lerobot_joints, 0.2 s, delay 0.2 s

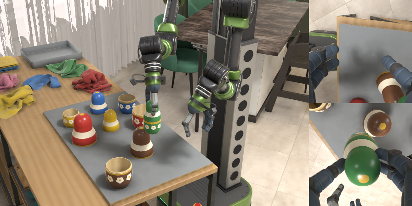R joints -47 52 63 11 -78 162, 556 306 256, 1 -4 -100, -41 -91 3, 40, tips 0 -28 144, 12 30 146, -12 30 146. L joints 36 3 128 23 -96 153, 427 422 176, 0 0 -100, 100 0 0, 65, tips 0 42 145, 12 -41 147, -12 -41 147. Torso joints 656. Base. Camera 1257 1419 977, -48 -74 -47, -84 54 0
{"right_j1.pos": -46.7, "right_j2.pos": 51.7, "right_j3.pos": 62.9, "right_j4.pos": 11.1, "right_j5.pos": -77.7, "right_j6.pos": 161.6, "right_grip.pos": 32, "right_thumb_x.pos": 0.0, "right_thumb_y.pos": -27.7, "right_thumb_z.pos": 143.6, "right_index_x.pos": 11.5, "right_index_y.pos": 29.8, "right_index_z.pos": 146.5, "right_middle_x.pos": -11.5, "right_middle_y.pos": 30.0, "right_middle_z.pos": 146.3, "left_j1.pos": 36.2, "left_j2.pos": 2.6, "left_j3.pos": 128.4, "left_j4.pos": 22.6, "left_j5.pos": -96.3, "left_j6.pos": 153.3, "left_grip.pos": 52, "left_thumb_x.pos": 0.0, "left_thumb_y.pos": 41.8, "left_thumb_z.pos": 145.3, "left_index_x.pos": 11.5, "left_index_y.pos": -40.7, "left_index_z.pos": 146.6, "left_middle_x.pos": -11.5, "left_middle_y.pos": -40.7, "left_middle_z.pos": 146.8, "t1.pos": 655.7, "forward.pos": 0.0, "left.pos": 0.0, "turn_left.pos": 0.0}

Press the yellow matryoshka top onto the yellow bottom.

{"right_j1.pos": -46.7, "right_j2.pos": 51.7, "right_j3.pos": 62.8, "right_j4.pos": 11.1, "right_j5.pos": -77.7, "right_j6.pos": 161.6, "right_grip.pos": 20, "right_thumb_x.pos": 0.0, "right_thumb_y.pos": -5.2, "right_thumb_z.pos": 136.4, "right_index_x.pos": 11.5, "right_index_y.pos": 8.4, "right_index_z.pos": 140.7, "right_middle_x.pos": -11.5, "right_middle_y.pos": 8.5, "right_middle_z.pos": 140.6, "left_j1.pos": 36.3, "left_j2.pos": 2.7, "left_j3.pos": 128.3, "left_j4.pos": 22.7, "left_j5.pos": -96.3, "left_j6.pos": 153.3, "left_grip.pos": 52, "left_thumb_x.pos": 0.0, "left_thumb_y.pos": 41.9, "left_thumb_z.pos": 145.3, "left_index_x.pos": 11.5, "left_index_y.pos": -41.0, "left_index_z.pos": 146.7, "left_middle_x.pos": -11.5, "left_middle_y.pos": -41.0, "left_middle_z.pos": 146.8, "t1.pos": 655.8, "forward.pos": 0.0, "left.pos": -17.5, "turn_left.pos": 0.0}
